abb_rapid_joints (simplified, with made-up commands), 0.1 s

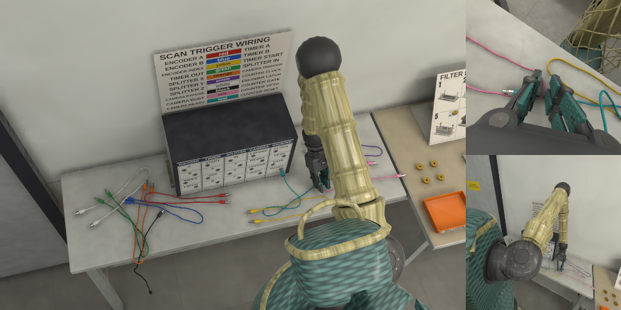R joints 122 20 -24 118 2 -27 -24, 401 -497 34, -44 7 -89, 17 99 0, 18. Torso joints 788. Base. Camera 11 339 1729, 36 -34 -87, -65 -76 3
MoveAbsJ [121.7,19.7,-24.0,118.3,2.4,-26.9,-24.0], v10, fine, tool0;
g_MoveTo 18.5;
Set_torso [788.1];
Set_base [0.0,0.0,0.0];

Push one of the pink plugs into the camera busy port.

MoveAbsJ [123.2,19.2,-24.7,119.1,2.2,-27.6,-24.0], v60, fine, tool0;
Set_base [0.2,0.0,0.0];
